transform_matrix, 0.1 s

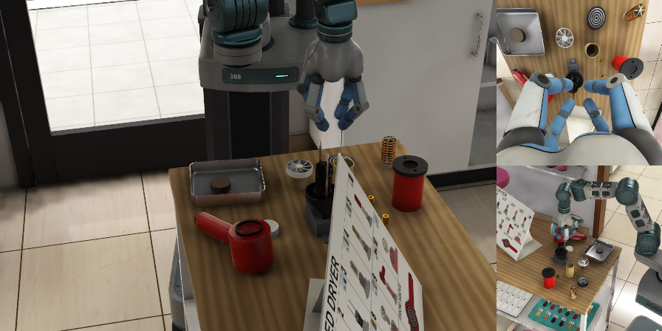R 602 176 215, 0 0 -100, 64 77 0, 34, tips 0 -28 156, 25 0 155, 0 25 155, -25 0 155. Base. Camera 1844 56 901, -84 -2 -53, -1 100 -3
matrix: -0.771 0.636 0.000 0.602 0.636 0.771 0.002 0.176 0.001 0.002 -1.000 0.215; gripper: 0.034; thumb: 0.000 -0.028 0.156; index: 0.025 0.000 0.155; middle: 0.000 0.025 0.155; ring: -0.025 0.000 0.155
base: 0.000 0.000 0.000

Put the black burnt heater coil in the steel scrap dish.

matrix: -0.831 0.556 -0.004 0.631 0.556 0.831 -0.002 0.162 0.002 -0.004 -1.000 0.196; gripper: 0.045; thumb: 0.000 -0.032 0.157; index: 0.032 0.000 0.157; middle: 0.000 0.032 0.157; ring: -0.031 0.000 0.157
